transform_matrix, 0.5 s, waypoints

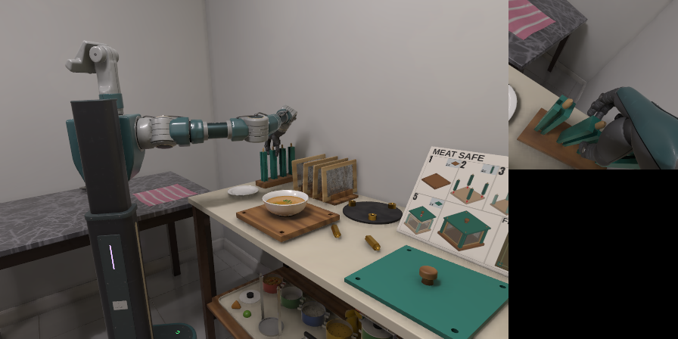R 465 -612 162, -1 0 -100, 87 49 0, 42, tips 15 18 124, 23 75 125, 6 75 125, -10 40 66, -21 39 60. Base. Camera -1123 -421 476, 97 -6 -24, -7 -100 -5
matrix: -0.494 0.869 -0.005 0.465 0.869 0.494 0.004 -0.612 0.006 -0.003 -1.000 0.162; gripper: 0.042; thumb: 0.015 0.018 0.124; index: 0.023 0.075 0.125; middle: 0.006 0.075 0.125; ring: -0.010 0.040 0.066; little: -0.021 0.039 0.060
base: 0.000 0.000 0.000

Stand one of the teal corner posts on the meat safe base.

matrix: -0.495 0.869 -0.005 0.465 0.869 0.495 0.003 -0.612 0.005 -0.003 -1.000 0.162; gripper: 0.025; thumb: 0.015 0.027 0.124; index: 0.023 0.065 0.125; middle: 0.006 0.067 0.125; ring: -0.010 0.041 0.066
